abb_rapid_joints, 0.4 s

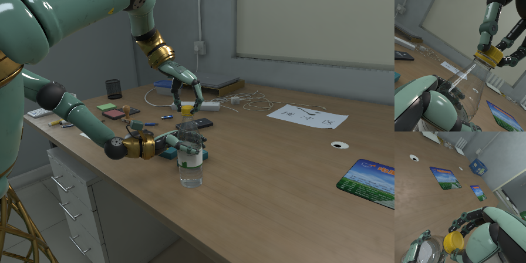R joints 112 -4 50 67 -79 -89 133, 461 -94 214, -1 0 -100, 28 -96 0, 18, tips 4 24 103, 28 51 104, 6 57 105. L joints 52 2 73 64 -46 51 25, 471 -116 116, 42 -89 -18, -90 -43 0, 42, tips 14 -6 106, 18 -67 106, 4 -55 107. Torso joints 709. Camera 33 -553 421, 65 65 -40, 69 -72 -4
T_ROB_R: MoveAbsJ [111.8,-3.9,49.9,66.9,-78.5,-89.5,133.5], vmax, fine, tool0;
T_ROB_R: g_MoveTo 17.9;
T_ROB_R: Set_thumb [4.4,23.5,102.9];
T_ROB_R: Set_index [27.7,50.5,104.3];
T_ROB_R: Set_middle [5.8,57.4,105.0];
T_ROB_L: MoveAbsJ [51.6,1.6,73.3,64.0,-45.8,50.9,25.4], vmax, fine, tool0;
T_ROB_L: g_MoveTo 42.1;
T_ROB_L: Set_thumb [13.5,-6.3,105.9];
T_ROB_L: Set_index [17.9,-67.1,105.9];
T_ROB_L: Set_middle [4.3,-54.8,107.3];
Set_torso [709.4];

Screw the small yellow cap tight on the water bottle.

T_ROB_R: MoveAbsJ [107.5,-8.8,48.7,52.2,-73.6,-95.9,135.2], vmax, fine, tool0;
T_ROB_R: g_MoveTo 6.4;
T_ROB_R: Set_thumb [26.0,62.7,80.1];
T_ROB_R: Set_index [17.0,31.6,95.2];
T_ROB_R: Set_middle [4.4,36.8,94.7];
T_ROB_L: MoveAbsJ [51.1,1.0,73.2,63.1,-46.4,51.4,25.8], vmax, fine, tool0;
T_ROB_L: g_MoveTo 27.1;
T_ROB_L: Set_thumb [10.5,-34.3,103.9];
T_ROB_L: Set_index [16.9,-57.5,105.7];
T_ROB_L: Set_middle [4.3,-35.8,99.3];
